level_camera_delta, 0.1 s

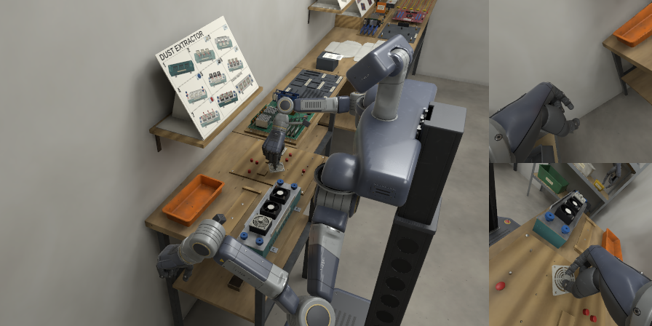R 120 1011 1358, 0 100 0, -43 0 -90, 3, tips 15 32 125, 16 57 126, 6 44 65, -10 41 57, -21 40 52. L -184 910 724, 0 100 -1, 89 -1 -45, 11, tips 15 -29 125, 15 -65 126, 7 -44 74, -10 -40 66, -21 -39 60. Base. Camera 1064, -1 59 80, 100 1 0

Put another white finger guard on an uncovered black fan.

R496470464500510500497t502514496i503485495m500500498r500500500l500500500 L500500500500500500499t501500500i500500500m500500500r500500500l501500500 B500500500
